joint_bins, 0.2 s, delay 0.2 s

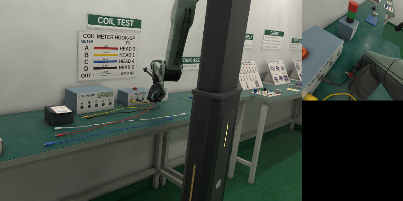R joints 43 15 78 -9 -78 64, 488 -372 40, 24 33 -91, -18 -91 -38, 0, tips 22 45 128, 25 68 130, 8 54 76, -13 51 67. Torso joints 821. Base. Camera -566 1073 510, 57 -78 -25, -79 -60 8

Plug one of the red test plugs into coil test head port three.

128 128 127 128 129 128 0 128 128 128 128 128 128 128 128 128 128 128 128 128 128 128 128
